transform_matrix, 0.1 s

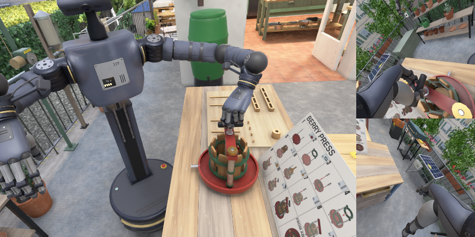R 538 -290 387, 0 0 -100, 100 0 0, 96, tips 15 -12 123, 21 106 124, 4 106 125, -13 107 122, -28 104 102. L 555 285 278, 3 -2 -100, -29 96 -3, 12, tips 24 -31 123, 22 -64 126, 6 -52 124, -10 -43 55, -22 -42 51. Base. Camera 990 -117 745, -73 33 -59, 48 87 -10
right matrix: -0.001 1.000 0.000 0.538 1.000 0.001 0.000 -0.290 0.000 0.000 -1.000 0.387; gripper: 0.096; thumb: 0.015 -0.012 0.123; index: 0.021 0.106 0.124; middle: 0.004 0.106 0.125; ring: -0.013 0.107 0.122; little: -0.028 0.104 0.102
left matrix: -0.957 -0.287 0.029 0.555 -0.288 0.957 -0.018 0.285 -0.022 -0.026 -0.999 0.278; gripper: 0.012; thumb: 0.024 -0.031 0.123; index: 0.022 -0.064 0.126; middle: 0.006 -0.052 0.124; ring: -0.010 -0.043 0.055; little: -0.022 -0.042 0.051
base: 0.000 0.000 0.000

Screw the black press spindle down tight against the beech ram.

right matrix: -0.001 1.000 0.000 0.538 1.000 0.001 0.000 -0.289 0.000 0.000 -1.000 0.387
left matrix: -0.962 -0.272 0.027 0.554 -0.273 0.962 -0.018 0.286 -0.021 -0.025 -0.999 0.277; gripper: 0.013; thumb: 0.024 -0.029 0.123; index: 0.022 -0.066 0.126; middle: 0.006 -0.053 0.124; ring: -0.010 -0.044 0.055; little: -0.021 -0.041 0.052
